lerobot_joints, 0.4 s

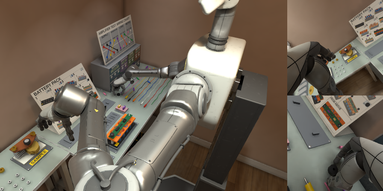R joints 27 29 -26 62 52 -44 -24, 692 -330 13, 0 -1 -100, 86 50 0, 23, tips 14 24 134, 17 78 135, 6 47 80, -11 43 71. L joints -16 97 6 144 53 -58 64, 464 401 423, 0 0 -100, -100 0 0, 104, tips 9 10 133, 25 -112 135, 7 -113 135, -11 -113 131. Torso joints 929. Base. Camera -19 739 1013, 33 -71 -62, -89 -46 5
{"right_j1.pos": 27.1, "right_j2.pos": 28.5, "right_j3.pos": -25.6, "right_j4.pos": 61.8, "right_j5.pos": 51.6, "right_j6.pos": -43.5, "right_j7.pos": -23.8, "right_grip.pos": 22, "right_thumb_x.pos": 14.2, "right_thumb_y.pos": 23.5, "right_thumb_z.pos": 133.8, "right_index_x.pos": 16.7, "right_index_y.pos": 77.9, "right_index_z.pos": 134.9, "right_middle_x.pos": 6.5, "right_middle_y.pos": 46.6, "right_middle_z.pos": 80.0, "right_ring_x.pos": -10.8, "right_ring_y.pos": 43.4, "right_ring_z.pos": 71.4, "left_j1.pos": -16.0, "left_j2.pos": 97.4, "left_j3.pos": 6.4, "left_j4.pos": 144.2, "left_j5.pos": 53.5, "left_j6.pos": -57.9, "left_j7.pos": 64.2, "left_grip.pos": 100, "left_thumb_x.pos": 8.8, "left_thumb_y.pos": 9.9, "left_thumb_z.pos": 133.1, "left_index_x.pos": 24.9, "left_index_y.pos": -112.5, "left_index_z.pos": 134.8, "left_middle_x.pos": 6.5, "left_middle_y.pos": -112.6, "left_middle_z.pos": 135.3, "left_ring_x.pos": -11.4, "left_ring_y.pos": -113.3, "left_ring_z.pos": 131.3, "t1.pos": 928.7, "forward.pos": 0.0, "left.pos": 0.0, "turn_left.pos": 0.0}

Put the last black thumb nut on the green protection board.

{"right_j1.pos": 26.8, "right_j2.pos": 28.6, "right_j3.pos": -25.6, "right_j4.pos": 62.1, "right_j5.pos": 51.5, "right_j6.pos": -43.6, "right_j7.pos": -23.6, "right_grip.pos": 19, "right_thumb_x.pos": 14.2, "right_thumb_y.pos": 26.5, "right_thumb_z.pos": 133.8, "right_index_x.pos": 15.8, "right_index_y.pos": 75.9, "right_index_z.pos": 134.9, "right_middle_x.pos": 6.3, "right_middle_y.pos": 46.8, "right_middle_z.pos": 79.5, "right_ring_x.pos": -10.8, "right_ring_y.pos": 43.2, "right_ring_z.pos": 70.7, "left_j1.pos": -16.0, "left_j2.pos": 97.4, "left_j3.pos": 6.4, "left_j4.pos": 144.2, "left_j5.pos": 53.5, "left_j6.pos": -57.9, "left_j7.pos": 64.2, "left_grip.pos": 100, "left_thumb_x.pos": 8.8, "left_thumb_y.pos": 9.9, "left_thumb_z.pos": 133.1, "left_index_x.pos": 24.9, "left_index_y.pos": -112.5, "left_index_z.pos": 134.8, "left_middle_x.pos": 6.5, "left_middle_y.pos": -112.6, "left_middle_z.pos": 135.3, "left_ring_x.pos": -11.4, "left_ring_y.pos": -113.3, "left_ring_z.pos": 131.3, "t1.pos": 928.7, "forward.pos": 0.0, "left.pos": 0.0, "turn_left.pos": 0.0}
